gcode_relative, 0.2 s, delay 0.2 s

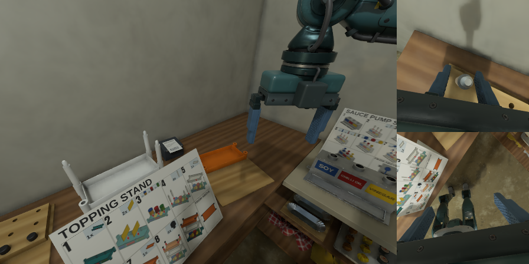R 383 -163 1264, 0 0 -100, 0 -100 0, 110. L 375 800 897, 36 44 -82, 77 -64 -1, 44. Base. Camera 119 1 1431, 86 1 -51, 1 -100 0

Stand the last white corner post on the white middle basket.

T2 G91 G1 X1.2 Y1.3 Z-1.3 A0.0 B0.0 C0.0 S31.2
